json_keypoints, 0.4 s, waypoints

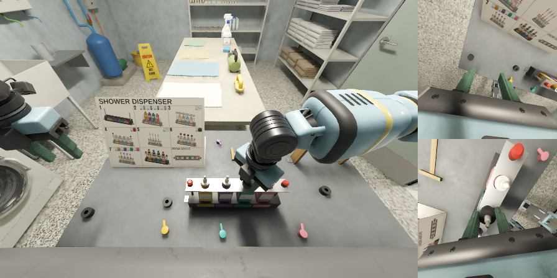R 366 -120 935, 0 -1 -100, -81 -58 0, 33. L 381 357 1055, 1 -1 -100, 15 -99 1, 52. Base. Head 0 48. Camera 182 0 1334, 67 0 -74, 0 -100 0
{"right": {"points": [365.5, -119.1, 1054.7, 387.5, -104.6, 934.7, 344.4, -135.3, 934.7]}, "left": {"points": [380.2, 358.0, 1175.0, 386.8, 321.5, 1055.3, 375.9, 392.9, 1054.7]}, "base": [0.0, 0.0, 0.000], "head": [-0.001, 0.838]}

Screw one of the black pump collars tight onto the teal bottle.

{"right": {"points": [365.5, -119.1, 1054.8, 392.9, -99.2, 934.8, 339.0, -140.6, 934.9]}, "left": {"points": [380.2, 358.1, 1175.0, 386.8, 321.6, 1055.3, 375.9, 392.9, 1054.7]}}
